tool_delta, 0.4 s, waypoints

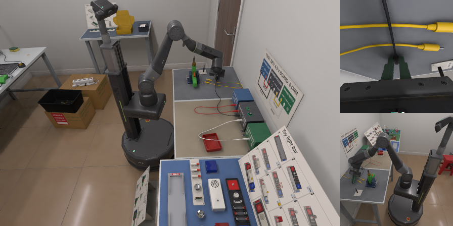R 333 882 1335, 19 82 54, -94 0 33, 12. Base. Camera 1699, -4 68 73, 100 6 0

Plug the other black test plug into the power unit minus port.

R492499486501500501489 B500500500
